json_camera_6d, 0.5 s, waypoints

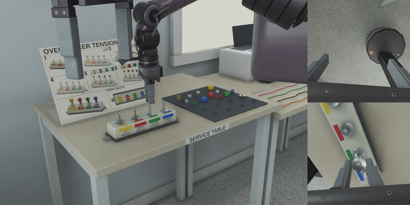R -13 -13 1070, 4 94 34, -28 -32 90, 26. L -71 -60 426, 3 94 34, 43 -32 84, 110. Base. Camera 1308, -3 -94 -34
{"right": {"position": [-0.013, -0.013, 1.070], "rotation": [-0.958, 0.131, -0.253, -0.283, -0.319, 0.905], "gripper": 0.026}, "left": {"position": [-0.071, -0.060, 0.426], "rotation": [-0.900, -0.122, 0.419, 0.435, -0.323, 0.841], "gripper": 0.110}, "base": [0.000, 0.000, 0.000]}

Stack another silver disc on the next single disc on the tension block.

{"right": {"position": [-0.016, -0.007, 1.070], "rotation": [-0.959, 0.125, -0.255, -0.283, -0.319, 0.905], "gripper": 0.000}, "left": {"position": [-0.070, -0.061, 0.426], "rotation": [-0.900, -0.123, 0.418, 0.435, -0.322, 0.841], "gripper": 0.110}, "base": [0.000, 0.000, 0.000]}
